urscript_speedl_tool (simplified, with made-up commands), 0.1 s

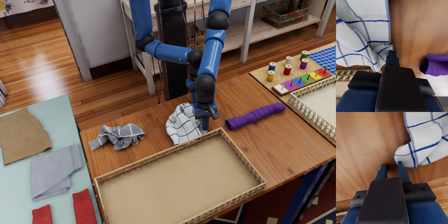R 85 857 945, 4 99 -14, -96 0 -29, 33. L 99 858 778, 1 100 -6, 98 0 18, 0. Base. Camera 872, -5 70 72, 100 7 0

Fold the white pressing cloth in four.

right: speedl(in_tool([-0.005, 0.003, -0.031, 0.00, 0.00, 0.00]), a=5)
right: rq_move(167)
left: speedl(in_tool([-0.002, 0.001, -0.030, 0.04, 0.08, 0.00]), a=5)
left: rq_move(255)
set_base([0.000, 0.000, 0.00])
